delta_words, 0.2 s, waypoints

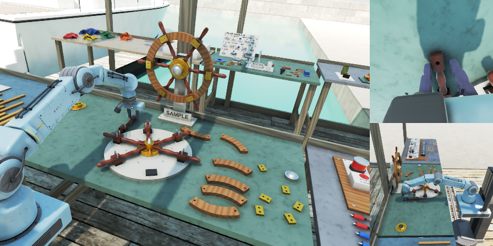R -242 621 1183, 4 99 13, 97 0 -26, 34. Base. Camera 651, 4 48 88, 100 -8 0

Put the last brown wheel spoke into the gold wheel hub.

R down 2 tipaway 0 B500500500
